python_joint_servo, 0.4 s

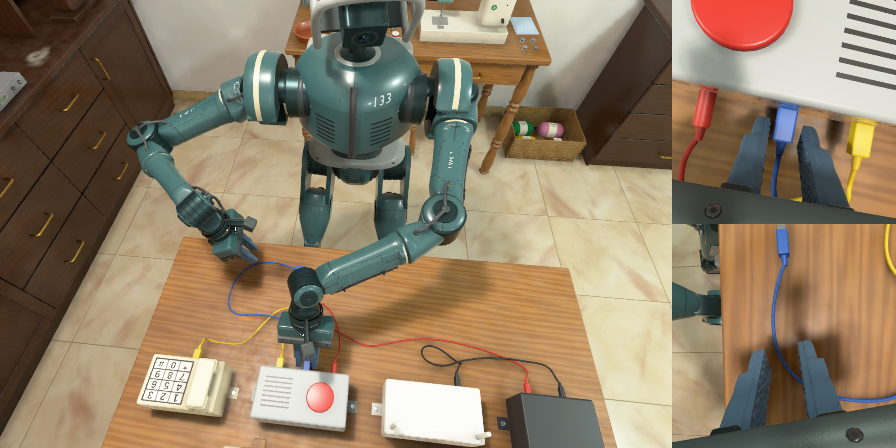R joints 46 66 -48 120 -87 86 -54, 363 -232 83, -6 35 -93, 98 19 0, 24. L joints 80 -3 -92 60 -122 72 67, 599 -60 47, 44 0 -90, -1 -100 -1, 24. Torso joints 351. Base. Camera 790 42 888, -55 -8 -83, -10 99 -2
right.servo_j([0.794, 1.159, -0.836, 2.100, -1.524, 1.496, -0.942])
right.gripper.move(0.024)
left.servo_j([1.397, -0.044, -1.612, 1.039, -2.126, 1.263, 1.172])
left.gripper.move(0.024)
torso.move(0.351)
base.move(0.000, 0.000, 0.000)

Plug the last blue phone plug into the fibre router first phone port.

right.servo_j([0.804, 1.103, -0.856, 2.117, -1.564, 1.502, -0.879])
left.servo_j([1.426, -0.004, -1.601, 1.141, -2.117, 1.314, 1.214])
